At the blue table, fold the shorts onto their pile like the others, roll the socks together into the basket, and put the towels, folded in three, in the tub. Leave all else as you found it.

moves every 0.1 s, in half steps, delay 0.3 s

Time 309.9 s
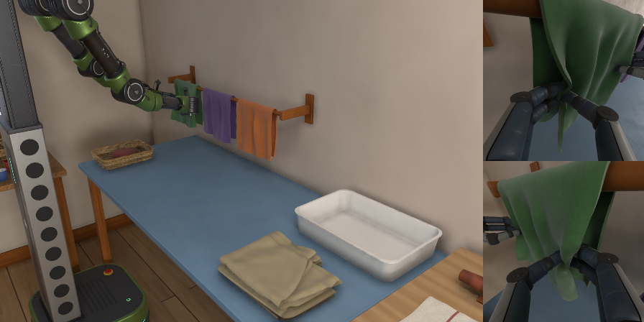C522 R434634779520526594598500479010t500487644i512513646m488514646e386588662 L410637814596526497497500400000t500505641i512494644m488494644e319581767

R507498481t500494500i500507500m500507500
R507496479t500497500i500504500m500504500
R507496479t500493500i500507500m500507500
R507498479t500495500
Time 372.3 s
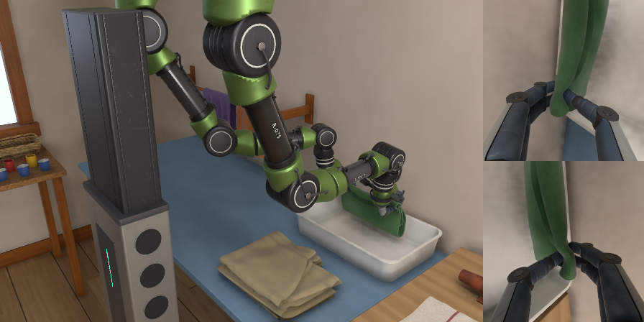C522 R616665554549570553557429541004t500494642i512515647m488515647e526612485 L589665591565570530443571459004t500506642i512485648m488485647e478607565

hold
hold
hold
hold
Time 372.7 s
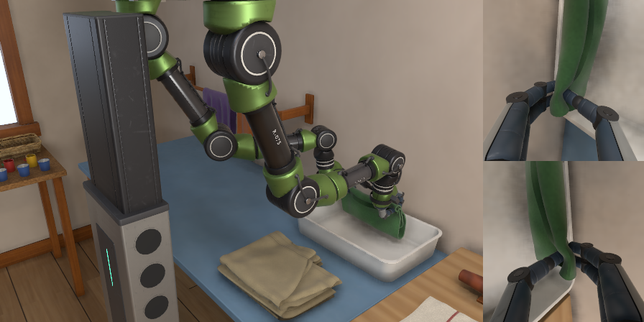C522 R616665554549570553557429541004t500494642i512515647m488515647e526614485 L589665591565570530443571459004t500506642i512485648m488485647e478608565

R498512498497500504500 L496512499497498504500
R497526495495498507500 L494526497495498507500
R491544491490498513500 L489544492490498513500
R484554488488500516500 L484554488488500516500
R473558480485500518500 L472560482485500518500
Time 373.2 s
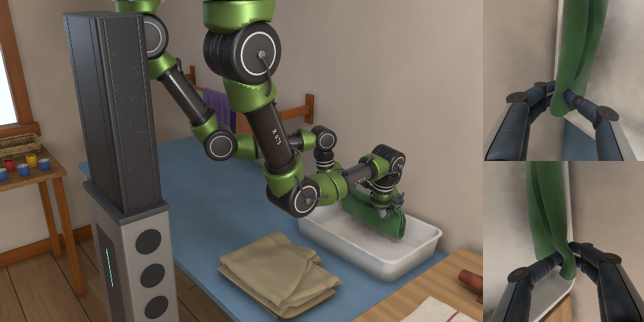C522 R616666553548571552558430542005t500493642i512515647m488515647e527613485 L589666591564571530442570458004t500506642i512485648m488485647e479607565

R463558474485500520500 L465558477485500520500i500512495
R458556472485500520500 L459556474485500520500
R460552472485500520500 L458552472485500522500
R462548472485500520500 L460548472485500520500
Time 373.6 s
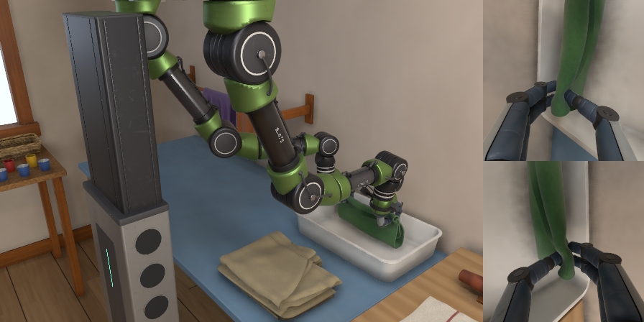C522 R614676551540579547564439547005t500493642i512515647m488515647e529612487 L586676589557578525436561453004t500507643i512485648m488485647e482605566

R465544475485500518500 L463542474485500518500m500511496
R471534480488500516500 L471534480488500514500
R476524484490500511500 L476526484490500513500
R483512489495500507500
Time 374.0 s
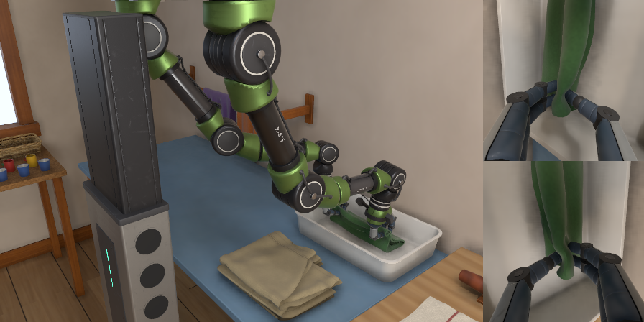C522 R607685546530587540571452552005t500492643i512515647m488515647e530612487 L579685584547587517430548448005t500508643i512486647m488486647e484604566

L490504497
hold
L496498499
hold
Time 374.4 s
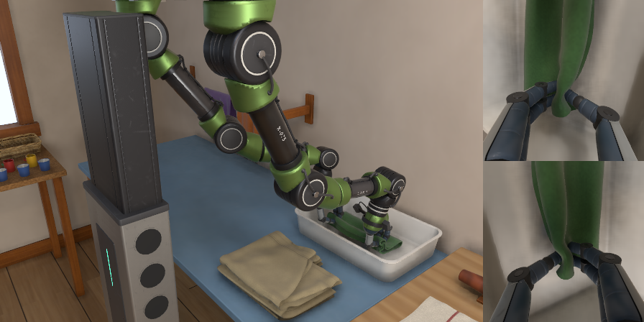C522 R603690543524590535573459554005t500492643i512514647m488515647e531611488 L576690581541590513427541446005t500508643i512486647m488486647e486603567

hold
Le502504500
Re502514500 L498496500e498516500
Re498528500 Le494532499
Re498536500 Le492540499
Re498538500 L496500499e492542499
